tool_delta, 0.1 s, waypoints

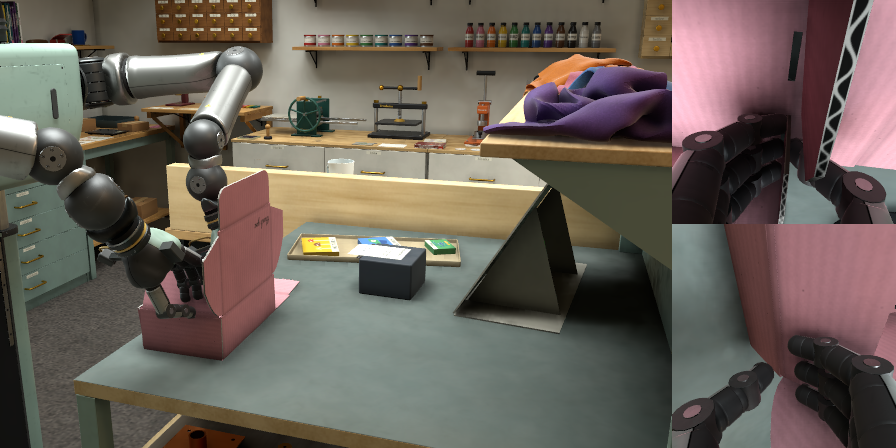R -226 396 1002, 42 79 45, 22 -57 79, 16, tips 0 -17 145, 23 12 145, 0 16 146, -23 16 146. L -158 476 1230, 36 92 -14, 28 3 96, 0, tips 0 10 145, 23 -5 142, 0 -6 146, -23 -7 146. Base. Camera 1352, 0 26 96, 100 0 0

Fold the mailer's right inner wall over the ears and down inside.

R503501515485500504501t500500500i500504501m500500500r500500500 L504503511499499502500t500488495i500505501m500505498r500506497 B500500500
